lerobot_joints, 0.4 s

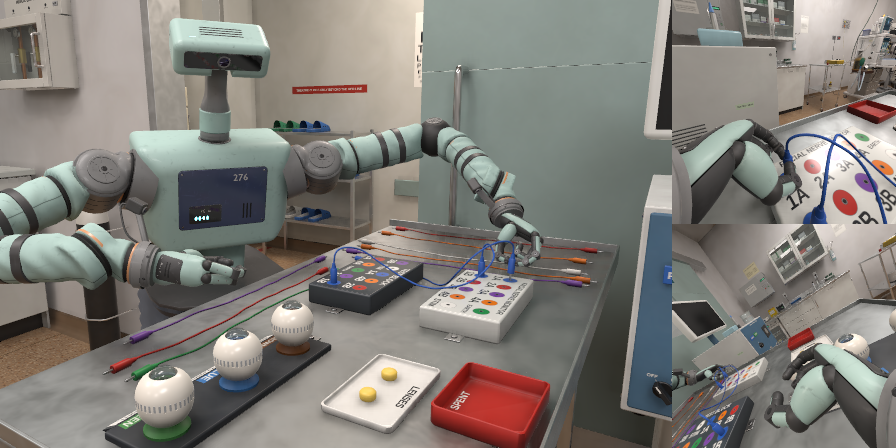R joints 49 71 -37 121 -77 21 -134, 493 -84 970, -21 95 -21, 98 21 -5, 10, tips 15 23 91, 15 55 91, 5 37 62. L joints 53 104 -53 105 115 -18 50, 570 386 923, 26 -64 -72, -93 -36 -2, 1, tips 17 -29 90, 16 -48 92, 5 -38 53. Torso joints 156. Base. Camera 1209 -302 1194, -86 46 -21, 47 88 0
{"right_j1.pos": 48.6, "right_j2.pos": 70.7, "right_j3.pos": -37.1, "right_j4.pos": 120.6, "right_j5.pos": -76.5, "right_j6.pos": 21.0, "right_j7.pos": -133.6, "right_grip.pos": 13, "right_thumb_x.pos": 14.5, "right_thumb_y.pos": 23.0, "right_thumb_z.pos": 90.6, "right_index_x.pos": 14.9, "right_index_y.pos": 55.3, "right_index_z.pos": 91.1, "right_middle_x.pos": 5.2, "right_middle_y.pos": 36.7, "right_middle_z.pos": 62.1, "left_j1.pos": 52.6, "left_j2.pos": 104.0, "left_j3.pos": -53.5, "left_j4.pos": 105.1, "left_j5.pos": 114.6, "left_j6.pos": -17.9, "left_j7.pos": 49.7, "left_grip.pos": 2, "left_thumb_x.pos": 16.9, "left_thumb_y.pos": -29.1, "left_thumb_z.pos": 90.4, "left_index_x.pos": 15.7, "left_index_y.pos": -48.2, "left_index_z.pos": 91.7, "left_middle_x.pos": 5.3, "left_middle_y.pos": -37.6, "left_middle_z.pos": 52.8, "t1.pos": 155.5, "forward.pos": 0.0, "left.pos": 0.0, "turn_left.pos": 0.0}

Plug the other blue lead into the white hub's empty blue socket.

{"right_j1.pos": 48.6, "right_j2.pos": 70.6, "right_j3.pos": -37.1, "right_j4.pos": 120.5, "right_j5.pos": -76.5, "right_j6.pos": 21.0, "right_j7.pos": -133.7, "right_grip.pos": 13, "right_thumb_x.pos": 14.6, "right_thumb_y.pos": 22.7, "right_thumb_z.pos": 90.6, "right_index_x.pos": 14.9, "right_index_y.pos": 55.3, "right_index_z.pos": 91.0, "right_middle_x.pos": 5.2, "right_middle_y.pos": 36.8, "right_middle_z.pos": 61.4, "left_j1.pos": 51.9, "left_j2.pos": 103.5, "left_j3.pos": -53.5, "left_j4.pos": 104.6, "left_j5.pos": 115.0, "left_j6.pos": -17.3, "left_j7.pos": 48.5, "left_grip.pos": 0, "left_thumb_x.pos": 17.8, "left_thumb_y.pos": -46.7, "left_thumb_z.pos": 79.2, "left_index_x.pos": 18.7, "left_index_y.pos": -32.5, "left_index_z.pos": 80.7, "left_middle_x.pos": 5.4, "left_middle_y.pos": -37.6, "left_middle_z.pos": 52.7, "t1.pos": 155.7, "forward.pos": 0.0, "left.pos": 0.0, "turn_left.pos": 0.0}
